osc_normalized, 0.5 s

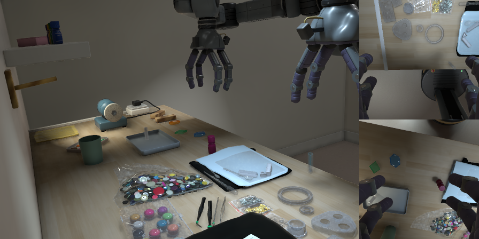R 579 -171 201, 6 1 -100, -23 97 0, 106, tips 22 -66 176, 22 59 176, -22 59 176, -22 -59 176. L 564 334 224, 0 0 -100, 0 -100 0, 151, tips 22 88 176, 22 -88 176, -22 -88 176, -22 88 176. Camera 1087 806 390, -36 -89 -26, -91 40 -10

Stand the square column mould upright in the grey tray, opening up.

[0.009, 0.712, -0.175, 0.026, -0.070, 0.307, -0.10, 0.000, 0.042, 0.000, 0.000, -0.082, -0.007, 0.000, -0.082, -0.007, 0.000, 0.082, -0.007, -0.001, 0.081, 0.002, 0.000, 0.000, 0.000, -1.00, 0.000, 0.000, 0.000, 0.000, 0.000, 0.000, 0.000, 0.000, 0.000, 0.000, 0.000, 0.000]
